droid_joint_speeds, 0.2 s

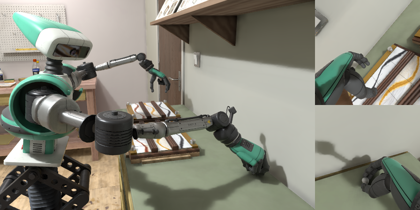R joints 91 51 -86 70 54 -54 84, 719 -361 37, 27 26 -93, 70 -71 1, 15, tips 15 32 124, 23 61 125, 6 62 125, -9 40 61, -21 40 55. L joints 112 75 -89 90 95 -66 -4, 570 396 171, 0 0 -100, -95 32 0, 65, tips 15 -7 124, 24 -87 125, 6 -87 125, -10 -40 66, -21 -40 59. Torso joints 204. Base. Camera 247 -1042 463, 20 95 -25, 98 -21 -2

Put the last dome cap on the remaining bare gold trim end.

[0.08, 0.03, -0.14, 0.04, 0.05, 0.03, 0.05, 1.00, 0.000, 0.007, -0.001, 0.001, -0.005, -0.001, 0.000, 0.000, 0.000, 0.000, 0.000, -0.008, -0.001, 0.001, -0.007, 0.00, 0.00, 0.00, 0.01, 0.00, 0.00, 0.01, 0.32, 0.000, 0.000, 0.000, 0.000, 0.000, 0.000, 0.000, 0.000, 0.000, 0.000, 0.000, 0.000, 0.000, 0.000, 0.000, 0.001, 0.000, 0.000, 0.00]
